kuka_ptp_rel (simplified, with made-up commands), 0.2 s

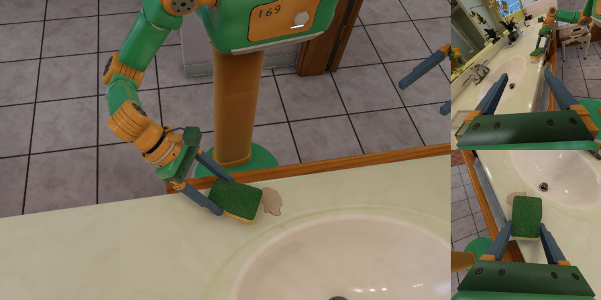R joints -7 34 20 121 -106 84 -42, 358 -185 879, 45 58 -68, 79 -61 0, 55. L joints -10 69 21 100 -40 77 -88, 339 195 1028, 27 -92 -29, -94 -19 -27, 80. Torso joints 773. Camera 652 -283 1551, -49 17 -85, 29 96 2

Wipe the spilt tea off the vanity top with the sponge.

R: PTP_REL {A1 1.69, A2 -1.98, A3 -5.92, A4 3.70, A5 -5.24, A6 -1.28, A7 5.26}
R: GRIP(54.1)
L: PTP_REL {A1 0.03, A2 0.02, A3 -0.05, A4 0.02, A5 0.00, A6 -0.04, A7 0.02}
